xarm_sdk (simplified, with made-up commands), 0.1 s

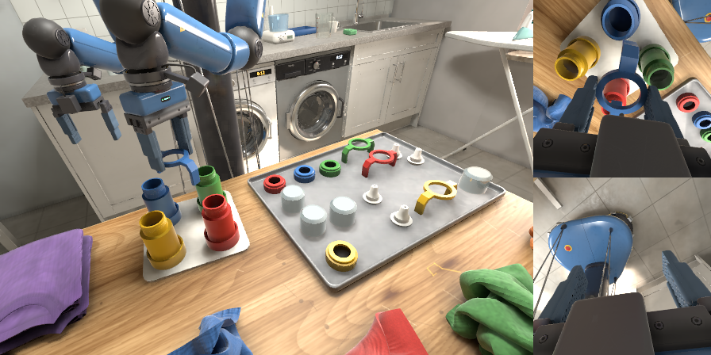R 290 -250 145, 0 0 -100, 0 -100 0, 94. L 496 1 183, 4 -2 -100, -83 56 -5, 59. Base. Camera 928 167 423, -81 1 -58, 7 100 -7
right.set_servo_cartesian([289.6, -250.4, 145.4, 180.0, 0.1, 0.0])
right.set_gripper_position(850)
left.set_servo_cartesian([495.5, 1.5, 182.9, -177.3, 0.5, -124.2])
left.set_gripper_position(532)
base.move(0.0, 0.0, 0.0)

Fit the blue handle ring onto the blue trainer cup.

right.set_servo_cartesian([289.2, -250.2, 145.8, 180.0, 0.0, 0.0])
left.set_servo_cartesian([481.9, -37.7, 184.9, -172.2, 1.0, -128.9])
left.set_gripper_position(443)
base.move(0.2, -0.1, 0.0)
